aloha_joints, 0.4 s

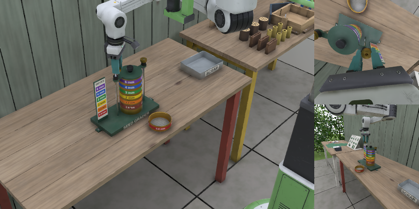R joints 19 88 -99 102 -93 82 -128, 700 241 287, 0 0 -100, -53 85 0, 29. Torso joints 574. Base. Camera -408 1129 1201, 55 -56 -62, -71 -71 1
[0.332, 1.540, -1.719, 1.788, -1.632, 1.432, -2.243, 0.31, 0.574, 0.000, 0.000, 0.000]

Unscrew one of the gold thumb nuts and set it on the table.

[0.303, 1.460, -1.801, 1.890, -1.751, 1.389, -1.769, 0.18, 0.574, 0.000, 0.000, 0.000]
